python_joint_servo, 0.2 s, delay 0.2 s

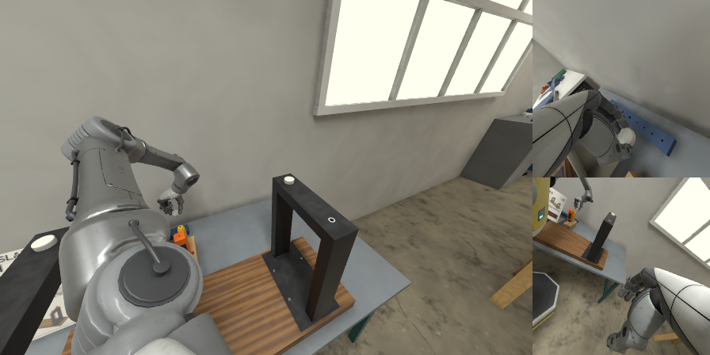R joints 97 132 -92 114 -43 74 124, 336 -455 1164, 0 0 -100, 59 81 0, 68, tips 12 8 134, 24 93 135, 7 93 135, -12 94 131. L joints 64 105 -113 71 -93 66 -60, 268 834 855, -1 1 -100, 72 -70 -2, 24, tips 15 -27 134, 26 -67 135, 7 -66 136, -11 -46 60. Torso joints 692. Base. Head 45 30. Camera 116 65 1416, 61 61 -50, 71 -71 0
right.servo_j([1.698, 2.309, -1.603, 1.986, -0.755, 1.289, 2.160])
right.gripper.move(0.068)
right.move_thumb(0.012, 0.008, 0.134)
right.move_index(0.024, 0.093, 0.135)
right.move_middle(0.007, 0.093, 0.135)
right.move_ring(-0.012, 0.094, 0.131)
left.servo_j([1.121, 1.829, -1.979, 1.234, -1.618, 1.152, -1.049])
left.gripper.move(0.024)
left.move_thumb(0.015, -0.027, 0.134)
left.move_index(0.026, -0.067, 0.135)
left.move_middle(0.007, -0.066, 0.136)
left.move_ring(-0.011, -0.046, 0.060)
torso.move(0.692)
base.move(0.000, 0.000, 0.000)
head.move(0.784, 0.523)

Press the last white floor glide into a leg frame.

right.servo_j([1.699, 2.310, -1.604, 1.986, -0.754, 1.288, 2.159])
right.move_thumb(0.012, 0.009, 0.134)
right.move_index(0.024, 0.092, 0.135)
left.servo_j([1.270, 1.928, -1.832, 1.503, -1.801, 1.376, -1.031])
left.gripper.move(0.010)
left.move_thumb(0.016, -0.050, 0.127)
left.move_index(0.024, -0.057, 0.132)
left.move_middle(0.006, -0.055, 0.130)
